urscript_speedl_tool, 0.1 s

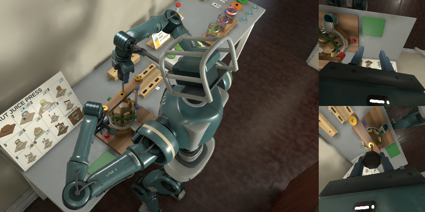R -53 984 819, -1 100 0, 52 1 -85, 46. L -147 1110 583, -1 100 1, -69 0 -73, 46. Base. Camera 1395, 9 82 56, 99 -11 0

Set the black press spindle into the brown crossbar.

speedl(in_tool([-0.004, -0.008, 0.010, 0.00, 0.00, 0.00]), a=5) # right
rq_move(175) # right
speedl(in_tool([0.000, 0.000, 0.000, 0.00, 0.00, 0.00]), a=5) # left
rq_move(149) # left
set_base([0.000, 0.000, 0.00])
